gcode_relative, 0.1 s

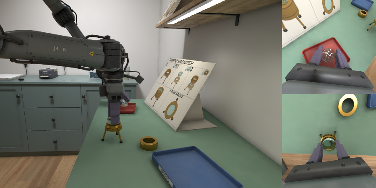R 354 -103 83, 0 0 -100, -4 -100 0, 43. L 474 210 49, 36 -67 -64, -88 -48 0, 43. Base. Camera 218 -729 317, 34 91 -23, 94 -34 2

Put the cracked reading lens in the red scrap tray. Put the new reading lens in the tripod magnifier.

T1 G91 G1 X-0.2 Y0.2 Z-2.4 A0.0 B0.0 C0.0 S36.2
T2 G91 G1 X-0.2 Y0.4 Z-4.9 A0.0 B0.0 C0.0 S36.2
